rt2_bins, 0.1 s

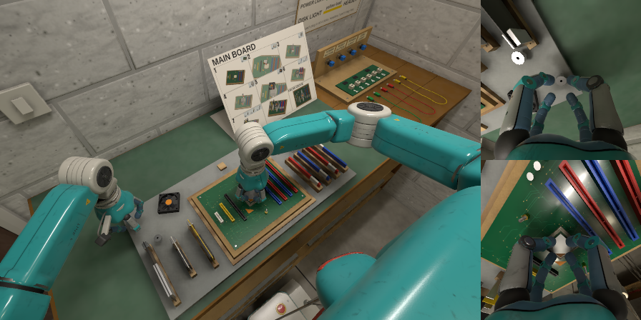R 427 -56 921, 0 0 -100, -100 -4 0, 24, tips 0 -19 122, 19 0 122, 0 19 122, -19 0 122. L 542 255 931, -1 0 -100, -28 96 0, 30, tips 0 21 123, 22 0 123, 0 -22 123, -22 0 123. Base. Camera 158 162 1521, 51 -35 -79, -58 -81 -2

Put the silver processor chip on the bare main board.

0 128 128 128 128 128 128 169 128 128 128 128 128 128 128 128 128 128 128 128 128 128 128 128 128 128 195 128 128 128 128 128 128 128 128 128 128 128 128 128 128 128
